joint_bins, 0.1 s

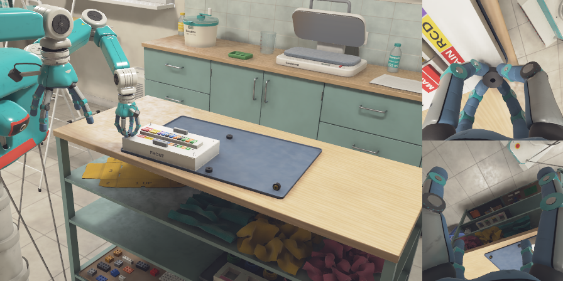R joints 129 58 -95 102 -50 87 154, 392 -149 367, 0 0 -100, 0 100 0, 126, tips 0 -73 123, 72 0 123, 0 72 123, -72 0 123. L joints 72 105 -96 133 -96 60 -43, 285 430 75, 0 0 -100, 5 -100 0, 18, tips 0 16 122, 15 0 122, 0 -15 121, -16 0 122. Torso joints 449. Base. Camera 969 -1023 756, -22 89 -40, 97 26 4

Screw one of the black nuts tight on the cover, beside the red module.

128 128 128 128 128 128 128 255 128 128 128 128 128 128 128 128 128 128 128 128 126 127 130 128 128 129 86 6 128 128 128 128 128 128 128 128 128 128 128 128 128 128 128 128
